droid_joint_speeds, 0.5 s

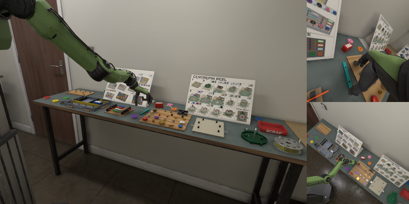R joints 17 39 55 -63 71, 448 -610 76, -2 -4 -100, 17 -98 4, 78, tips 15 0 124, 23 93 126, 6 93 125, -10 40 66. Torso joints 846. Base. Camera -629 -536 455, 94 -13 -32, -12 -99 3

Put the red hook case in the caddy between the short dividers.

[-0.01, 0.01, 0.01, 0.00, 0.01, 0.19, 0.000, 0.000, 0.000, 0.000, 0.000, 0.000, 0.000, 0.000, 0.000, 0.000, 0.000, 0.000, 0.000, 0.187, -0.005, -0.141]
